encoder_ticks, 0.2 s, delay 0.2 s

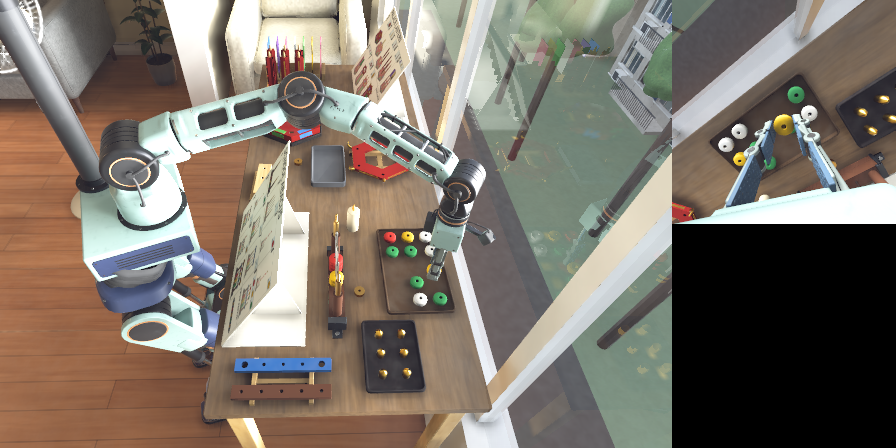R joints 6 74 -58 56 58 74 -11, 609 -316 92, 0 0 -100, -67 -75 0, 32. Torso joints 375. Base. Camera 140 -758 921, 27 60 -75, 92 -39 2
2113,2893,1391,2684,2708,2892,1927,32,375,0,0,2048

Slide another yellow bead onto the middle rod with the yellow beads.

2078,2812,1404,2784,2656,2879,1698,19,375,0,0,2048
